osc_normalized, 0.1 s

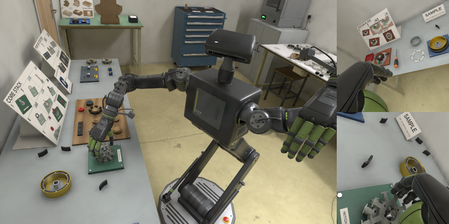R 502 -210 60, 0 0 -100, 94 35 0, 76, tips 15 2 125, 21 92 125, 4 92 126, -13 87 122, -27 86 110. L 282 403 438, 0 0 -100, -100 0 0, 96, tips 15 12 123, 21 -106 124, 4 -106 125, -13 -107 122, -28 -104 102. Base. Camera 804 495 774, -57 -60 -56, -76 65 7

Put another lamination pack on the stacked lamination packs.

[0.000, 0.000, 0.000, 0.000, 0.000, 0.000, -0.26, 0.000, 0.000, 0.000, 0.000, 0.000, 0.000, 0.000, 0.000, 0.000, 0.000, 0.000, 0.000, 0.000, 0.000, 0.000, 0.000, 0.000, 0.000, 0.000, 0.000, 0.000, -1.00, 0.000, 0.000, 0.000, 0.000, 0.000, 0.000, 0.000, 0.000, 0.000, 0.000, 0.000, 0.000, 0.000, 0.000, 0.000, 0.000, 0.000, 0.000]
